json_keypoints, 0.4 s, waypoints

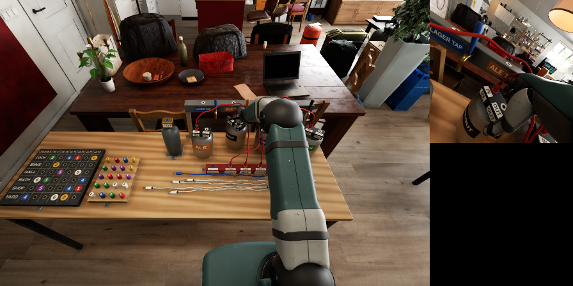R 791 36 224, 18 14 -97, 97 -16 15, 51, tips 15 2 124, 15 91 126, 7 44 74. Base. Camera 18 172 949, 65 -1 -76, -1 -100 0
{"arm": {"points": [770.1, 19.1, 340.6, 756.7, 41.7, 218.3, 825.8, 30.1, 229.1], "thumb": [14.7, 1.6, 124.4], "index": [15.0, 91.0, 125.7], "middle": [6.6, 43.9, 74.0]}, "base": [0.0, 0.0, 0.000]}

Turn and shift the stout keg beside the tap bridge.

{"arm": {"points": [760.0, 22.6, 343.1, 741.2, 41.3, 218.6, 824.0, 30.7, 233.4], "thumb": [14.7, -8.4, 124.3], "index": [15.0, 102.0, 124.7], "middle": [6.6, 44.0, 74.0]}, "base": [0.0, 0.0, 0.001]}
